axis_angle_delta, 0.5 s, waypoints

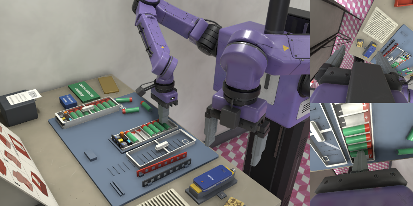R 353 -181 846, 0 0 -100, -4 -100 0, 0. L 522 256 1067, 0 0 -100, 27 -96 0, 94. Base. Camera 991 600 1505, -52 -68 -51, -80 61 0

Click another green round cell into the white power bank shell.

right position: 0.0 0.0 -1.8; rotation: 0.61 0.71 0.37 0.1; gripper: 0.1
left position: 0.0 0.0 0.0; rotation: 0.47 -0.48 -0.74 0.6
base: 0.0 0.0 0.0
